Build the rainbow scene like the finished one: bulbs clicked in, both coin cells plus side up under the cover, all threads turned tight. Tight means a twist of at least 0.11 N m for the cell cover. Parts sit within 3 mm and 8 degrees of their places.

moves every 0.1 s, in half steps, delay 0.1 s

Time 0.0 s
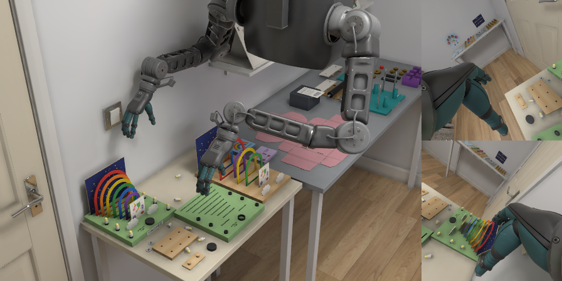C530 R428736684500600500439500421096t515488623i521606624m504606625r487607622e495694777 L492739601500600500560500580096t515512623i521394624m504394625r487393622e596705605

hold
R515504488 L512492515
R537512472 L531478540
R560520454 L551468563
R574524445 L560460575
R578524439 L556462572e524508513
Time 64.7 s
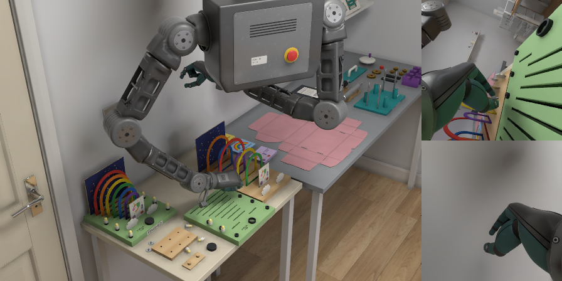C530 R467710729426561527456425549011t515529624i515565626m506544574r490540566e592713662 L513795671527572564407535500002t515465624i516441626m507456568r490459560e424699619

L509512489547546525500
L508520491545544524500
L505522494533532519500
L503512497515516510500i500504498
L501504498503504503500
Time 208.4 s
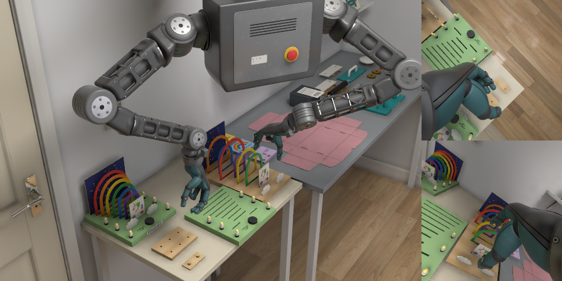C530 R542760678488599509423485562079t515501625i524593627m506597626r490540566e650676656 L473764603456566440441428464040t515481624i524426625m506426625r490460566e413665589

R498586499t500511500i500493499m500488500
R501598498t500513500i500489500m500488500
R502600501t500511500i500488500m500488500
R500598500t500509500i500489500m500488500
R498584499t500509500i500488500m500487500
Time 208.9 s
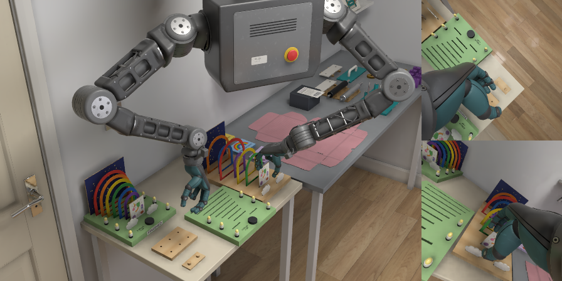C530 R542783678489599509423485562047t515518625i524580626m506579626r490540566e643686655 L473764603455566440441428464040t515481624i524426625m506426625r490460566e413665590

R500564500t500509500i500488500m500487500
R502534501t500503500i500492500m500494500
Rt500504500i500494500m500495500
R500502500t500504499i500498499m500497499
Rt501509498i500496499m500495498r500500498
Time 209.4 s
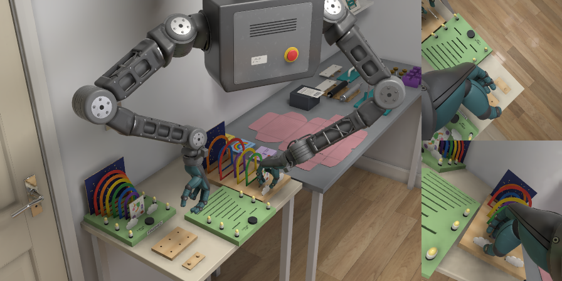C530 R542794678488599509423485561024t515527625i524566626m506565626r490540566e636691654 L473764603455566440441428464040t515481624i524426625m506426625r490460566e413665590

R500502500t500503499i500498500m500498499r500500501
R500516500500498500500t500502500i500497500m500496500r500500501
R497532500t500501501i500496500m500497501
R497526500t500502501i500496500m500496501
R497510500t500503500i500496500m500496500
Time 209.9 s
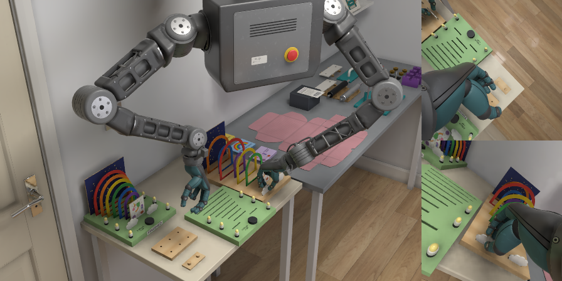C530 R542798678488599509422485561013t515532624i524561625m506560625r490540566e635693654 L473764603455566440441428464040t515481624i524426625m506426625r490460566e413665590

Rt500504500i500496500m500495500
Rt500505500i500496500m500495500
R500500500i500496500m500495500
Rt500504500i500496500m500496500
Rt499500500i500495500m500499500
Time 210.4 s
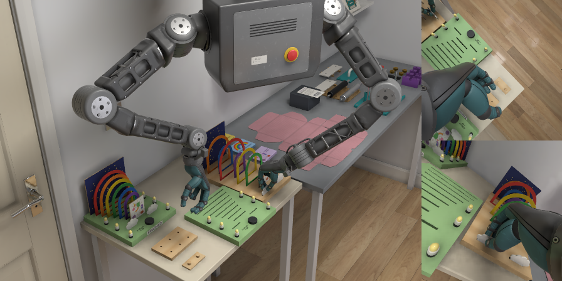C530 R542799678488599509422485561002t515537625i524555625m506553626r490540566e634694654 L473764603455566440441428464040t515481624i524426625m506426625r490460566e413665590

R501498498t500504499i500499500m500497499e502500507
R501482498t501512496i499497498m500494497r500500498
R501462498t502520492i498493496m499490494r500500497
R495446493500500497500t502521491i497491496m499489493
R487442484499502494500m499488494r500500497
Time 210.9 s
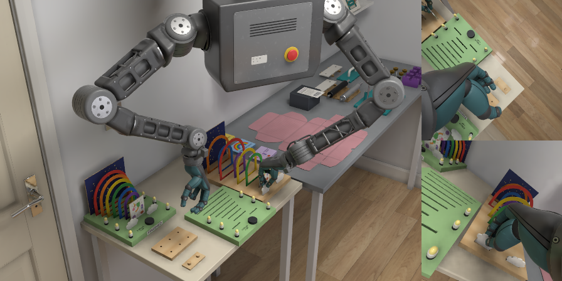C530 R542794678489599509422485561000t516540624i524553625m506552625r490540564e636692655 L473764603456566440441428464040t515481624i524426625m506426625r490460566e413665589

R470452458500504490500i498490496r500500497
R456468431499504486500
R442484412501506483500r500500497
R439494407504504485500e431512436
R437500400510502488500r500501497e427512444
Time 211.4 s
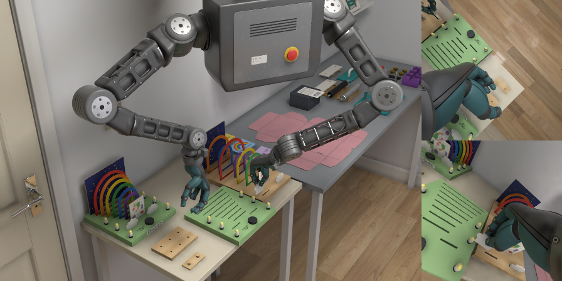C530 R532785663500600510423494564000t516540624i524553625m509552626r490540560e631690645 L473764603455566440441428464040t515481624i524426625m506426625r490460566e413665589

R438502401515498491500
R437500400517496495500e427518472
R440502400518494497500i497491496m496489493r500501498e426526486
R443506405518494497500e419524486
R447514413517494495500
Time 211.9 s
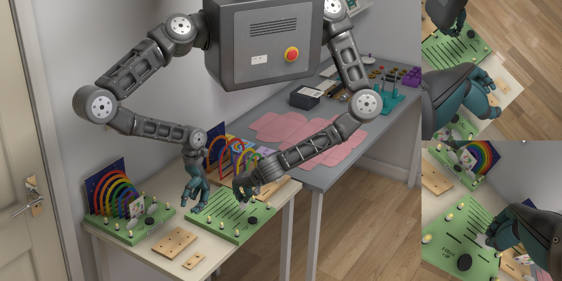C530 R517785638505597524421490561000t516540624i524553625m506552625r490542557e613694635 L473764603455566440441428464040t515481624i524426625m506426625r490460566e413665589

R461532437513496497500
R478546464507498498500m500490495r500501500
R494536488
R500514497500498500500
hold
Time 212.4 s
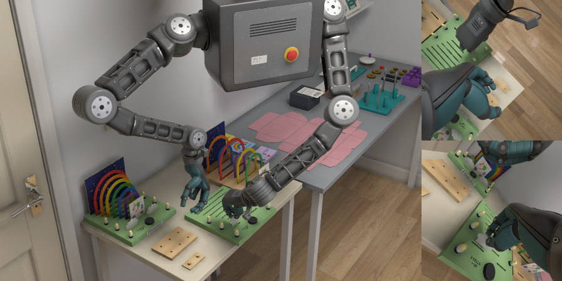C530 R510792627507595532420486558000t515540624i523553625m504552625r490543556e594698633 L473764603455566440441428464040t515481624i524426625m506426625r490460566e413665589

hold
R498500499498500499500
R500500497495492493500
R497500497490484490500
R498502499492486491500
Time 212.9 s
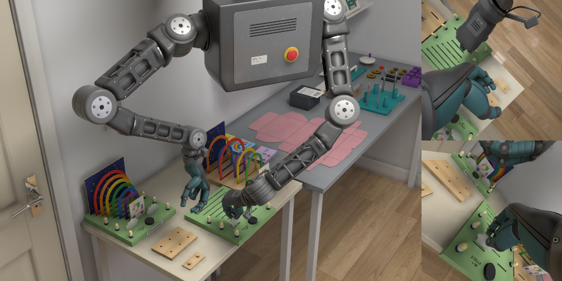C530 R510792627508595530417490555000t515540624i523553625m504552625r490543556e595698633 L473764603455566440441428464040t515481624i524426625m506426625r490460566e413665589

R499504502
R499506502
R499506502
R499504502
R496504502t501519492
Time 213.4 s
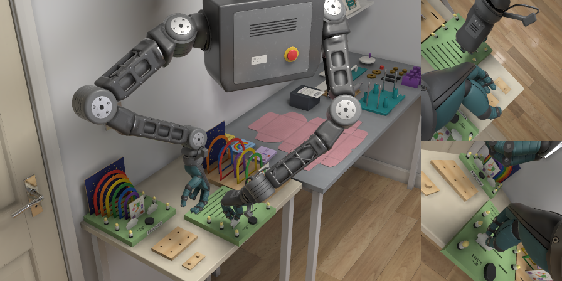C530 R509793627509596528414493551000t515540624i523553625m504552625r490543556e596698633 L473764603455566440441428464040t515481624i524426625m506426625r490460566e413665590

hold
R499504502
R501506498499500502500
R501506498495500503500
R501506498491500508500
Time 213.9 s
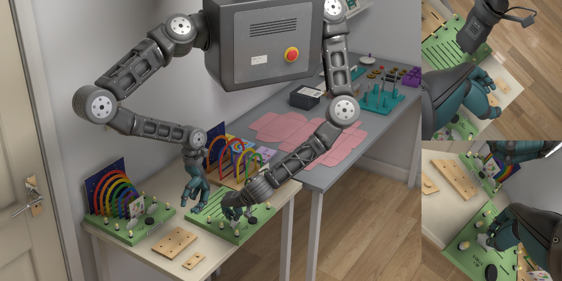C530 R509795627508596527414493551000t515540624i523553625m504552625r490543556e595699634 L473764603455566440441428464040t515481624i524426625m506426625r490460566e413665589

R503506500487500510500
R505506504484500513500
R508506506480500515500
R509508508480500515500
R507508508484500513500
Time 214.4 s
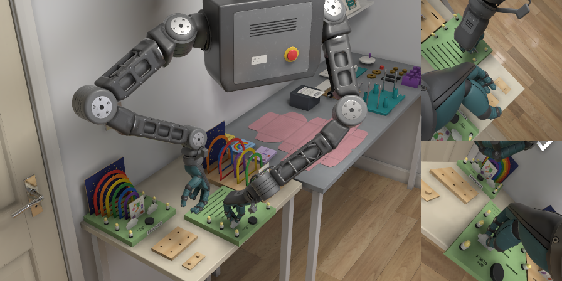C530 R510796627499599514415491552000t514540624i523553625m504551625r490543556e601700637 L473764603456566440441428464040t515481624i524426625m506426625r490460566e413665590

R507508508486500511500
R505508507490500510500
R503510505493500505500
R503510503
hold
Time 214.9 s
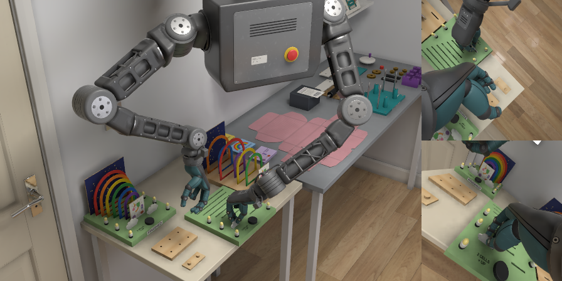C530 R511798629491599505416490553000t515540624i523553625m504551625r490543556e606701641 L473764603455566440441428464040t515481624i524426625m506426625r490460566e413665589

hold
R503500500t500515494i499492497m501491495 L492510519510502490500
R503496500t500506498i500497499m501497498 L483522537524504480500
R501490498t500499500i500501500m500501500 L473532555533506472500
R501484498t500497500i500503500m499503500 L472536560536506468500
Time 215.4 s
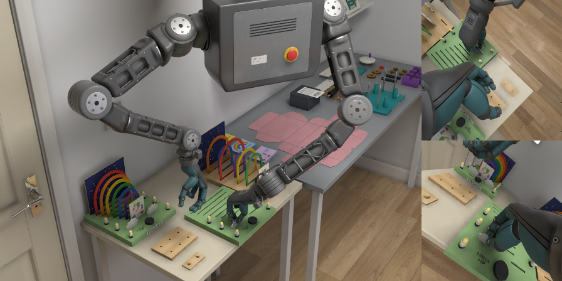C530 R511798629491599505416490553000t515539624i524554625m505552625r490543556e607701642 L471767608460576448434437458040t515481624i524426625m506426625r490460566e410662592

R500476500t500495500i500505500m499504500 L471538564539506467500
R500468503t500490500i500510500m500511500r500498504 L472536560538506469500
R508454509t500493500i500508500m501510500r500497506 L477530551531506474500
R518446525m502507500r500497507 L480524540525504479500
R535458552502502501500i500501500m502502500r500499506 L490514522514502489500
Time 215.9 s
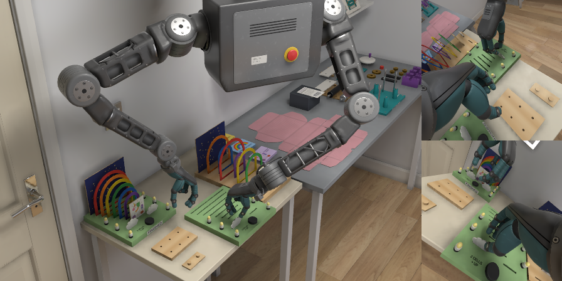C530 R512789630491600505416490553019t515530624i524564625m504563625r490540561e611698640 L465776624481595476419471449040t515481624i524426625m506426625r490460566e402655600

R552480576502504501500
R561496590502504501500 L502500501501500498500
R562500592502504501500
R559500592502504501500r500500501
R562500592502504501500
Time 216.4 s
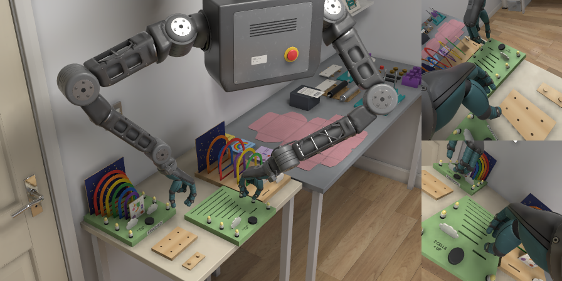C530 R526785650490599506418489555020t515530624i524564625m506564625r490540565e627694646 L464777626485597481418476448040t515481624i524426625m506426625r490460566e401654601

R562500592502504501500
R562502592502504501500
R561502590502504501500
R562502592502504501500
R562500592502504501500
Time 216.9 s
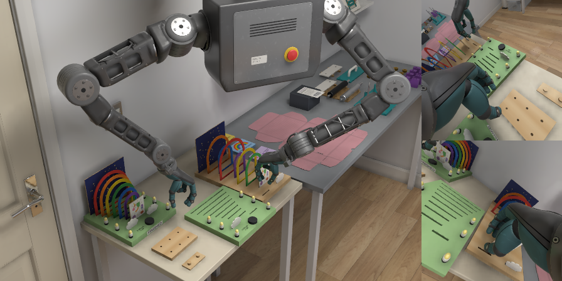C530 R542786674489599507420487558020t515529624i524564625m506564625r490540566e641690659 L464777626485597481418476448040t515481624i524426625m506426625r490460566e401654600

R561502590502504501500
R557510585
R550520574503504500500
R535538552e501504518
R520550526500502500500
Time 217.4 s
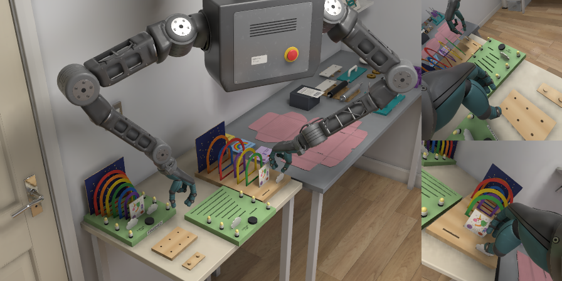C530 R556788695489599509422486560020t515529624i524564625m506564625r490540566e649684671 L464777626484597481418476448040t515481624i524426625m506426625r490460566e401654600

R507536511
hold
hold
hold
R496518502t500504500i500496500m500495500
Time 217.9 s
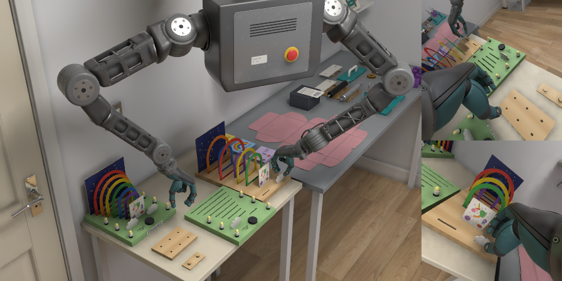C530 R558794697489599508422486561020t515529624i524564625m506564625r490540566e647686671 L464777626484597480418476448040t515481624i524426625m506426625r490460566e401654600

R495532503500498500500
R493526505t500504500i500496500m500495500
Rt500503500i500496500m500495500
Rt500503500i500496500m500495500
Rt500503500i500496500m500495500
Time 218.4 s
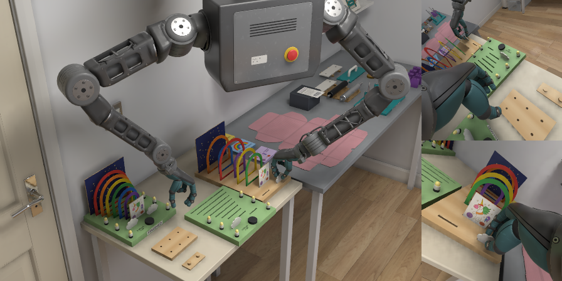C530 R557799698489599508421486560009t515534624i524559625m506557625r490540566e644689670 L464777626484597480418476448040t515481624i524426625m506426625r490460566e401654600

Rt500503500i500496500m500495500
Rt500504500i500496500m500496500
Rt500504500i500495500m500499499
R501498498t500502499i500499499m500497498
R501484498t501510496i499496498m500494496r500501498
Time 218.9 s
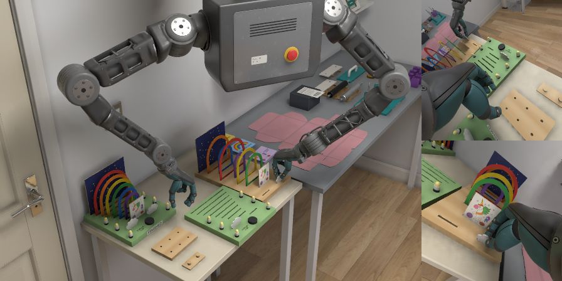C530 R557799698489599508421486560001t515538625i524553626m506553626r490540566e645689670 L464777626484597480418476448040t515481624i524426625m506426625r490460566e401654600

R500466500t502517493i498493496m499490495r500500497
R498454496501500498500t502519492i498492497m499489495r500500497
R490456487504500498500i498492497r500500497
R473472457507500495500r500500497
R457490426509500492500r500500497
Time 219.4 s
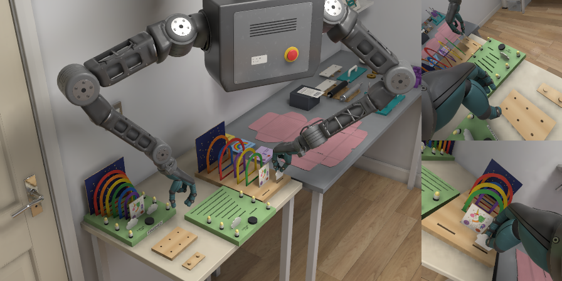C530 R556790696490599510421486560000t515539623i524553625m507552625r490540562e648685672 L464777626484597480418476448040t515481624i524426625m506426625r490460566e401654600

R443498408511502493500r500500497
R440500405512502492500e452526433
R442500407512500492500r500501497
R441500408512500492500
R443500405510500490500
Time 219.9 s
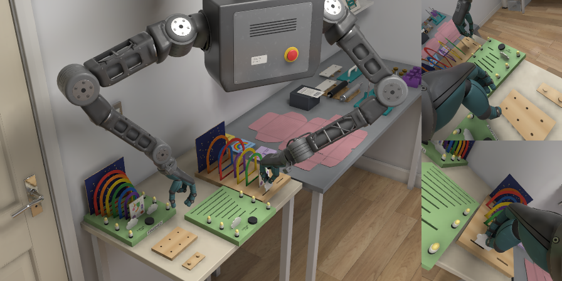C530 R542789674497598520420486559000t515539623i524553625m507552625r490541558e638691656 L464777626484597480418476448040t515481624i524426625m506426625r490460566e401654600

R442500407510500490500r500501499
R443502408512500492500
R445502412511500493500
R459512433508500493500
R476520460507500495500
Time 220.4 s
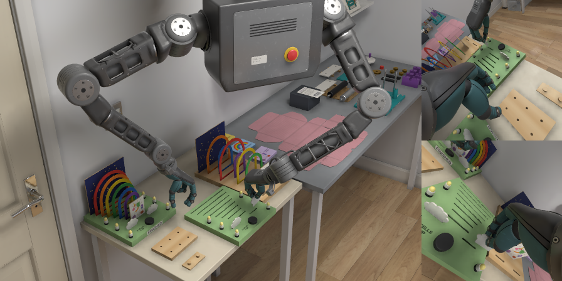C530 R528789651504595530420486558000t515539623i524553625m507552625r490542556e621695641 L464777626484597480418476448040t515481624i524426625m506426625r490460566e401654600

R490518484
hold
hold
hold
hold
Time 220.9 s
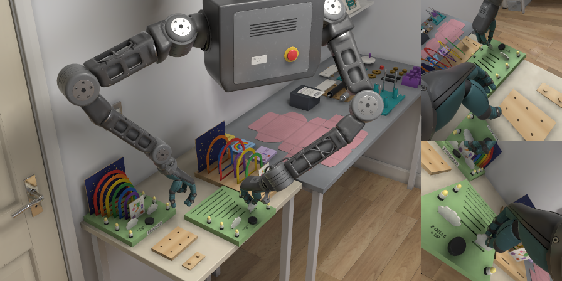C530 R526792647506595532419486558000t515539623i524553625m507552625r490542556e615697639 L464777626484597480418476448040t515481624i524426625m506426625r490460566e401654600

hold
R501500498500496497500
R500498497498492496500
R498500499498492496500
R500504500
R499506502
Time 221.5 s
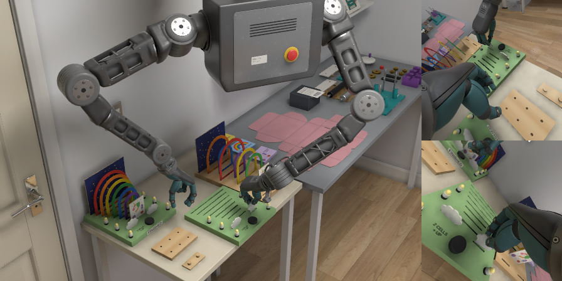C530 R526792647507595531417488554000t515539623i524553625m507552625r490542556e615696639 L464777626484597480418476448040t515481624i524426625m506426625r490460566e401654600

hold
R497504500
R499506502
R499506502
R499504502
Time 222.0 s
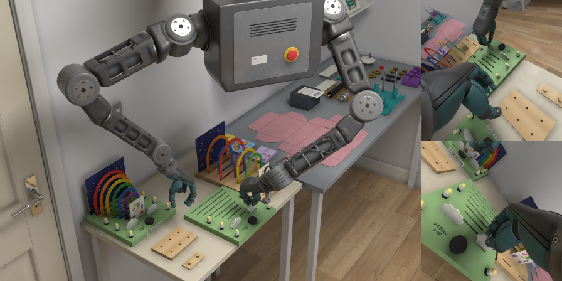C530 R525793647507595531417488554000t515539623i524553625m507552625r490542556e615697640 L464777626484597480418476448040t515481624i524426625m506426625r490460566e401654600

R498504499497500503500
R500504497495500503500
R503506497491500505500
R503506500487500510500
R505506504484500513500
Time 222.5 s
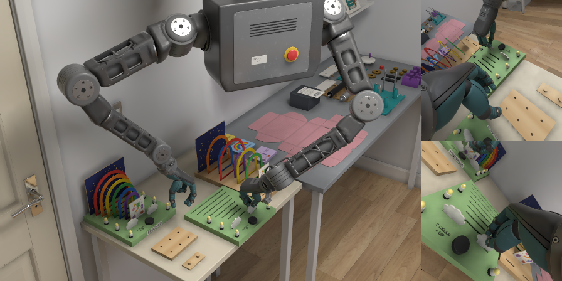C530 R525795647504596527417488555000t515539623i524553625m507551625r490542556e615697641 L464777626484597480418476448040t515481624i524426625m506426625r490460566e401654600

R508506506480500515500
R507506508480500515500
R508508509484500513500
R507508508486500511500
R507510508490500510500
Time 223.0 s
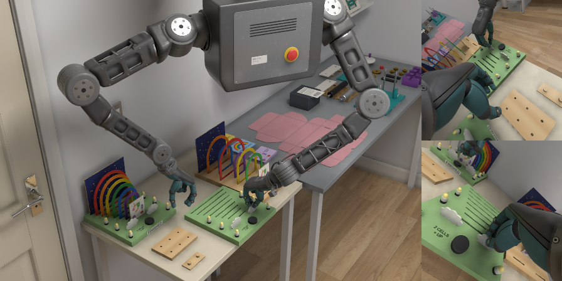C530 R527797648492599512419487556000t515539623i524553625m507551625r490542556e621697646 L464777626484597481418476448040t515481624i524426625m506426625r490460566e401654600

R505510507
R503510503
hold
hold
hold
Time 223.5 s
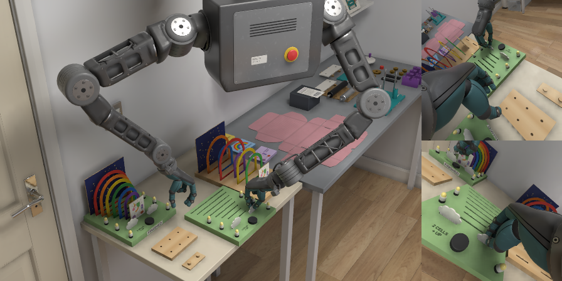C530 R527798649489599509419486557000t515539623i524553625m507552625r490542556e623698649 L464777626484597480418476448040t515481624i524426625m506426625r490460566e401654600

hold
R501498498t502515494i498494497m498491495r500501499
R501496498t501506498i499497499m499496498r500501500
R501490498t500499500i500501500m500501500r500499500
R501482498t500497500i500503500m501503500r500499501
R501476498t500496500i500504500m501504500
R500468503t500487500i500513500m500516499r500499504
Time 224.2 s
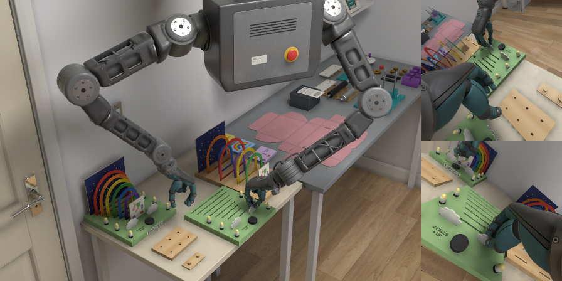C530 R528796649489599509419486557002t515537624i523555625m507554626r490542556e624697648 L464777626484597480418476448040t515481624i524426625m506426625r490460566e401654600

R495450509t500490501m500513500r500499505
R493430518m499509500r500498506
R488412524499502502500r500499505
R487402528r500500504
R485396531
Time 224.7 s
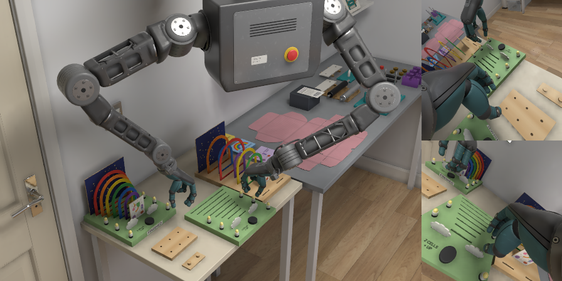C530 R526782652489599509419486557026t515526624i524567625m507567625r490540563e630692646 L464777626484597480418476448040t515481624i524426625m506426625r490460566e401654601

R483402537
R476426558r500500501
R466454580
R459480595500502500500e475542534
R455494600e468550543
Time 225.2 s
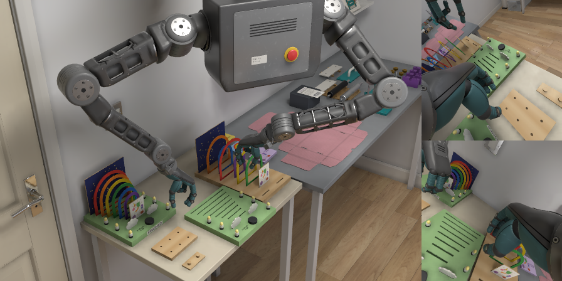C530 R521761665489599508420486558026t515526625i524567625m506567625r490540566e634689647 L464777626484597480418476448040t515481624i524426625m506426625r490460566e401654600

R457500601500502500500e463552549
R457500601e462550554
R458500602e459548557
R457500601500502500500e457546560
R458500600e455542562
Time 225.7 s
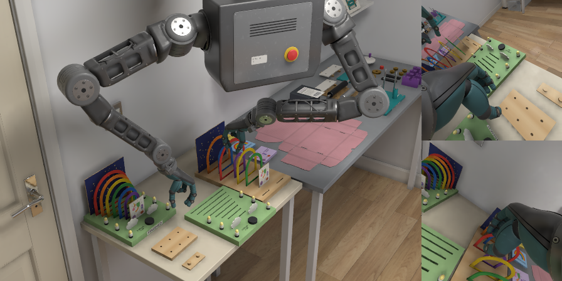C530 R510760691489599508420486559026t515526625i524567625m506567625r490540566e624702659 L464777626484597481418476448040t515481624i524426625m506426625r490460566e401654600

R458500600502502501500e453536565
R457500601
R458500602500502500500
R458500600
R460502597500502500500
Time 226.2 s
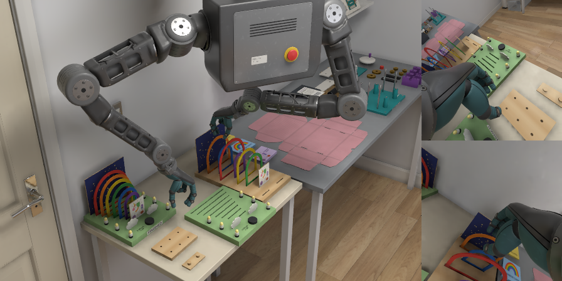C530 R499760717489599509421486560026t515526625i524567625m506567625r490540566e612711676 L464777626484597480418476448040t515481624i524426625m506426625r490460566e401654600

R468512574
R480520550
R491518524
hold
hold
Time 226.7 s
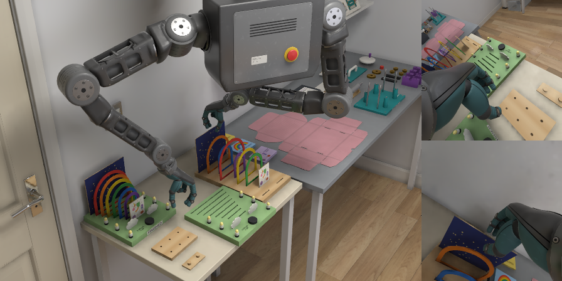C530 R492763734489599509422486561026t515526624i524568625m506568625r490540566e603714687 L464777626484597480418476448040t515481624i524426625m506426625r490460566e401654600

hold
hold
R492512504t500505500i500496500m500495500
R482522509
R484524507t500505500m500495500
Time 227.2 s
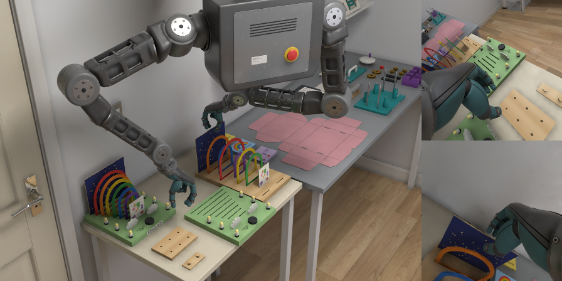C530 R491765734489599509422486561022t515529625i524566625m506565625r490540566e602714687 L464777626484597480418476448040t515481624i524426625m506426625r490460566e401654600

R495518503t500505500i500496500m500495500
Rt500505500m500495500
Rt500505500i500496500m500495500
Rt500505500i500496500m500495500
Rt500505500i500496500m500495500
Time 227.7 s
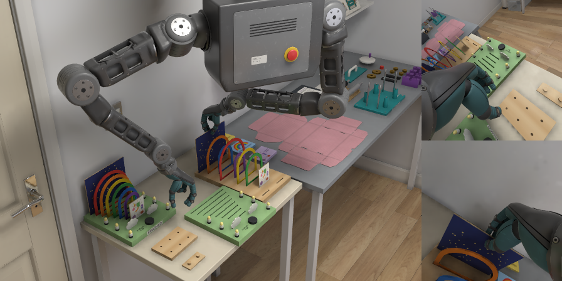C530 R489768735489599509422486561008t515536625i524560625m506557625r490540566e600714687 L464777626484597480418476448040t515481624i524426625m506426625r490460566e401654600

Rt500505500i500496500m500494500
Ri500496500m500498500
Rt500500499i500496500m500500499
R498498499i500495500
R497476497t500506498i500499499m500496498
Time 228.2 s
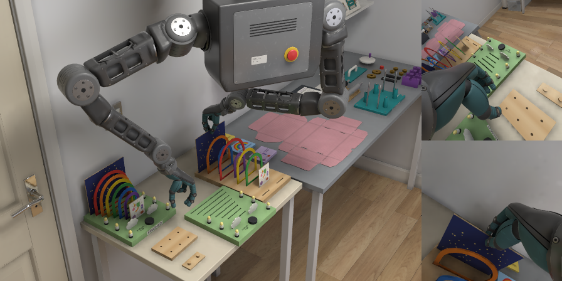C530 R489767735489599509422486561001t515538625i524555626m507555626r490540566e600714687 L464777626484597480418476448040t515481624i524426625m506426625r490460566e401654600

R492454491t501515495i499496498m499492497r500500498
R472458465t502523492i498493497m499490496r500500497e484502487
R449476436t502523491i498491496m499488495
R434490416i497490495r500500497
R430494412m498488494r500500497
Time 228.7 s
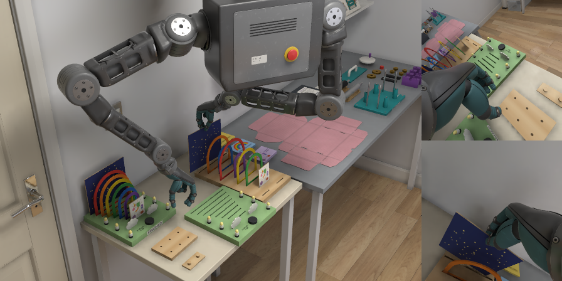C530 R482760726489599509422486561000t516541624i524554625m508553626r490540563e596715685 L464777626484597480418476448040t515481624i524426625m506426625r490460566e401654600

R431496411i498490496
R431496411r500500497
R436498407e451496471
R447498403502500501500e463500504
R483500401504500501500i497490496r500501498e493502505
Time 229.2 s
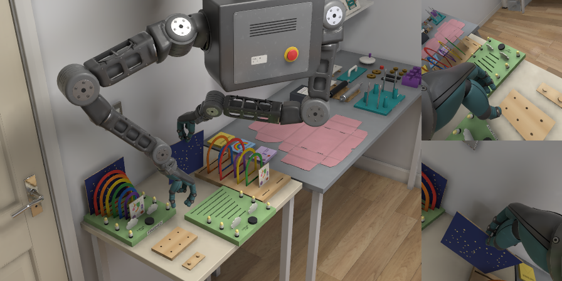C530 R465759703489599509422486561000t515541624i524554625m505553626r490540559e581715672 L464777626484597480418476448040t515481624i524426625m506426625r490460566e401654600

R521502398506500499500e522498479
R550504397505500497500e544494456
R559504401505500497500r500501499e553492453
R563504407507500498500e555490454
R563504410507500498500e554488459
